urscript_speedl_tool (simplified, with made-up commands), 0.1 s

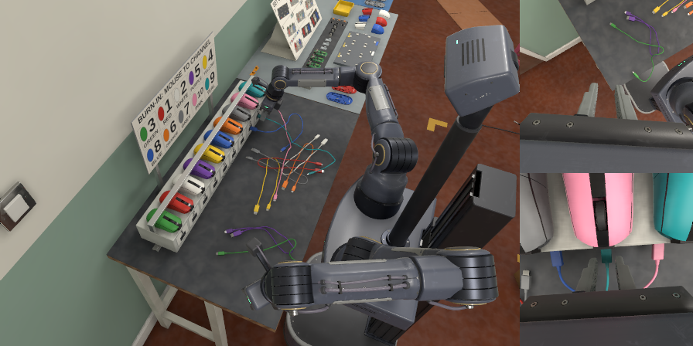R 42 1136 1185, -24 97 10, 38 0 92, 26. L 21 842 332, -21 91 35, 85 0 52, 26. Base. Camera 1187, 2 79 61, 100 -2 0

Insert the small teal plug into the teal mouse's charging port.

right: speedl(in_tool([-0.079, -0.091, -0.186, 0.14, -0.05, -0.20]), a=5)
right: rq_move(195)
left: speedl(in_tool([0.000, 0.000, 0.000, 0.00, 0.00, 0.00]), a=5)
left: rq_move(196)
set_base([0.000, 0.000, 0.00])
